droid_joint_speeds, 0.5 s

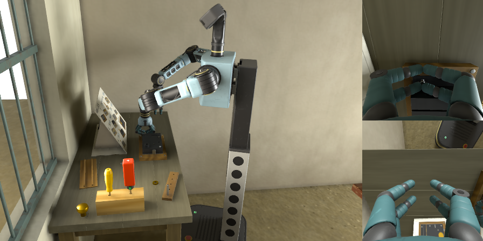R joints 91 56 -118 104 82 -63 -59, 445 -262 100, 1 -1 -100, -34 94 -1, 28, tips 19 -22 131, 19 22 131, -19 22 131, -19 -22 131. L joints 67 5 -101 68 -108 65 -91, 458 -39 26, 3 -7 -100, -94 -34 -1, 0, tips 19 8 109, 19 -7 108, -19 -9 109, -19 6 107. Torso joints 804. Base. Camera -80 1470 830, 19 -90 -40, -98 -22 2

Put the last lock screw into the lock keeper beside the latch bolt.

[0.00, 0.00, 0.00, 0.00, 0.00, 0.00, 0.00, 0.75, 0.000, 0.000, 0.000, 0.000, 0.000, 0.000, 0.000, 0.000, 0.000, 0.000, 0.000, 0.000, 0.01, 0.00, 0.00, 0.00, 0.00, 0.01, 0.00, 0.91, 0.000, 0.007, 0.000, 0.000, -0.007, 0.001, 0.000, -0.007, 0.003, 0.000, 0.008, 0.001, 0.000, 0.000, 0.000, 0.000]
